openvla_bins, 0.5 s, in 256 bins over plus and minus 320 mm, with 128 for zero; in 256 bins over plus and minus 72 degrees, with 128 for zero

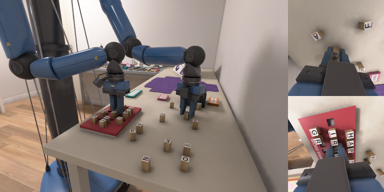R -108 57 602, -1 95 32, 94 13 -33, 17. L 177 69 606, -2 94 33, -71 -24 66, 30. Base. Camera 289, 2 -95 -32

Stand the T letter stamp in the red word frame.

128 128 128 128 128 128 81 128 129 128 128 128 128 0 128 128 128
